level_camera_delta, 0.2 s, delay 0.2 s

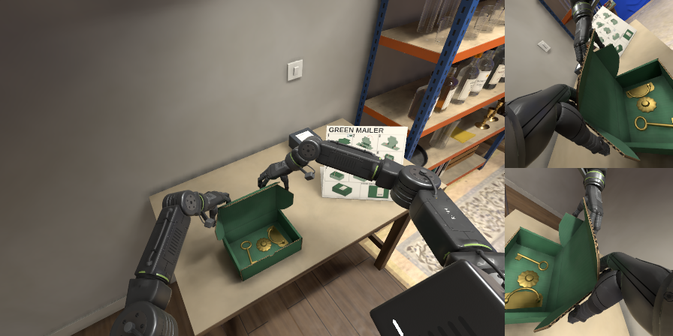R 23 691 630, -12 99 0, -99 -12 1, 75, tips 13 -4 105, 18 83 106, 3 84 105, -11 83 103, -23 83 88. L -153 692 535, 6 99 10, -54 12 -83, 76, tips 12 4 105, 17 -84 105, 3 -85 106, -11 -83 102, -23 -83 89. Base. Camera 1672, -5 68 73, 100 8 0

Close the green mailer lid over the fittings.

R502503480500524506495t500499500i500495500m500494500r500495500l500497501 L516502489506478497452t502464499i500520502m500510500r500504500l500502501 B500500500
